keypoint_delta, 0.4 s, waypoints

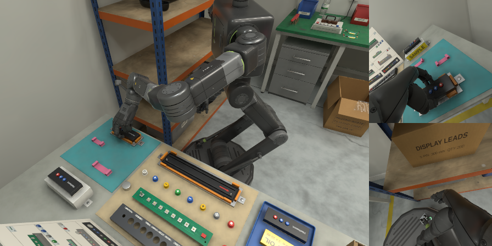R 115 995 1189, -29 66 -69, -50 51 69, 96, tips 15 -12 123, 21 106 124, 4 106 125, -13 107 122, -28 104 102. L -262 669 670, -2 100 0, 55 1 84, 37, tips 13 -19 124, 24 -71 124, 6 -71 124, -10 -43 56, -22 -41 51. Base. Camera 1502, -1 68 73, 100 1 0

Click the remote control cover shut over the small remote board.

R498499499501501501501501501t500500500 L499497500496499488512500513t507452479i497525492m500524490r500500500l501500501 B500500500
